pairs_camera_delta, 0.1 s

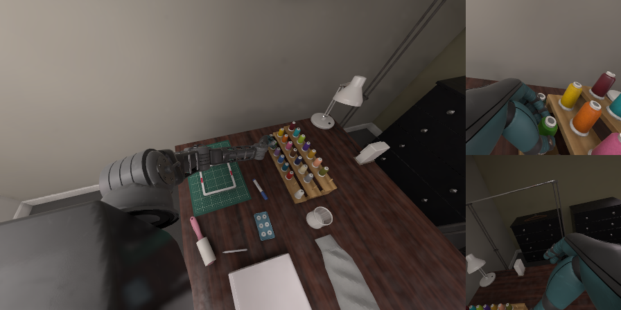R 356 124 100, -4 -20 98, 100 -3 3, 96, tips 15 -12 123, 21 106 124, 4 106 125, -13 107 122. L 265 -76 1011, 75 17 64, 29 78 -55, 24, tips 15 -26 124, 24 -65 125, 7 -66 125, -10 -40 62. Base. Camera 846, 0 -57 -82

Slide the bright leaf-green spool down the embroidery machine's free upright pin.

R: position x=+0 y=+0 z=+0 | L: position x=+0 y=-17 z=-22 rotation rx=+0.1 ry=+0.0 rz=+0.0 grip=-15 thumb thumb_x=+1 thumb_y=-16 thumb_z=-4 index index_x=-1 index_y=+7 index_z=-2 middle middle_x=+0 middle_y=+7 middle_z=-3 ring ring_x=+0 ring_y=+0 ring_z=-3 | base forward=+0 left=+0 turn_left=+0.0
